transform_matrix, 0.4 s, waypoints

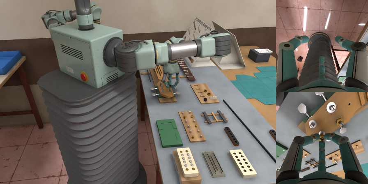R 392 -208 78, 0 0 -100, 91 -41 0, 14, tips 0 -15 146, 13 7 146, -13 7 146. L 380 372 188, 0 -1 -100, 98 -18 0, 80, tips 0 48 147, 42 -24 146, -41 -24 146. Base. Camera -516 -736 709, 64 54 -55, 64 -77 -2
right matrix: 0.405 0.914 0.001 0.392 0.914 -0.405 -0.003 -0.208 -0.002 0.002 -1.000 0.078; gripper: 0.014; thumb: 0.000 -0.015 0.146; index: 0.013 0.007 0.146; middle: -0.013 0.007 0.146
left matrix: 0.178 0.984 0.003 0.380 0.984 -0.178 -0.008 0.372 -0.008 0.005 -1.000 0.188; gripper: 0.080; thumb: 0.000 0.048 0.147; index: 0.042 -0.024 0.146; middle: -0.041 -0.024 0.146
base: 0.000 0.000 0.000

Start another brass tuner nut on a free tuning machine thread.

right matrix: 0.405 0.914 0.002 0.392 0.914 -0.405 -0.002 -0.209 -0.001 0.002 -1.000 0.059; gripper: 0.000; thumb: 0.000 -0.003 0.140; index: -0.001 -0.003 0.137; middle: 0.002 0.000 0.138
left matrix: 0.178 0.984 0.003 0.380 0.984 -0.178 -0.009 0.372 -0.008 0.005 -1.000 0.188; middle: -0.042 -0.024 0.146
